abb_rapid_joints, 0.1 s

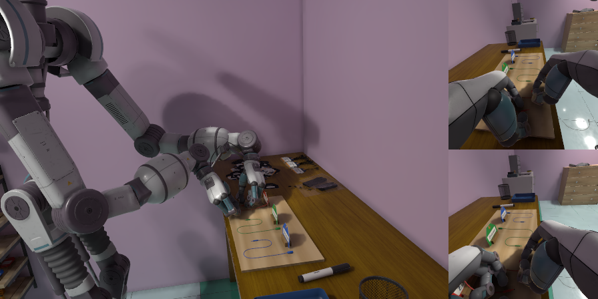R joints 25 5 -55 91 -30 -107 147, 572 25 13, 57 3 -82, 1 -100 -4, 0, tips 24 46 133, 28 67 136, 9 56 79. L joints 28 19 -21 79 65 -80 -36, 594 90 7, -36 -21 -91, -53 85 1, 4, tips 25 -40 133, 26 -76 135, 8 -54 93. Torso joints 564. Base. Camera 622 -949 535, -8 96 -28, 100 6 -8
T_ROB_R: MoveAbsJ [25.0,5.0,-54.9,90.5,-30.2,-106.5,147.3], vmax, fine, tool0;
T_ROB_R: g_MoveTo 0.0;
T_ROB_R: Set_thumb [24.1,46.2,133.1];
T_ROB_R: Set_index [28.0,66.8,136.0];
T_ROB_R: Set_middle [8.7,55.7,79.0];
T_ROB_L: MoveAbsJ [28.4,18.7,-20.9,79.5,65.0,-79.8,-36.5], vmax, fine, tool0;
T_ROB_L: g_MoveTo 4.4;
T_ROB_L: Set_thumb [24.8,-40.3,132.9];
T_ROB_L: Set_index [26.4,-76.0,135.4];
T_ROB_L: Set_middle [8.4,-54.3,92.7];
Set_torso [563.8];
Set_base [0.0,0.0,0.0];

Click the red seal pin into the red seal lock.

T_ROB_R: MoveAbsJ [25.1,4.9,-54.9,90.5,-30.2,-106.5,147.3], vmax, fine, tool0;
T_ROB_R: Set_thumb [24.5,50.2,131.1];
T_ROB_R: Set_index [28.5,62.3,133.7];
T_ROB_R: Set_middle [8.8,55.7,78.9];
T_ROB_L: MoveAbsJ [28.5,18.6,-20.9,79.2,65.0,-79.7,-36.7], vmax, fine, tool0;
T_ROB_L: g_MoveTo 4.5;
T_ROB_L: Set_thumb [24.2,-39.6,133.5];
T_ROB_L: Set_index [26.3,-76.1,135.4];
T_ROB_L: Set_middle [8.4,-54.7,92.2];
Set_base [0.0,-0.2,0.0];
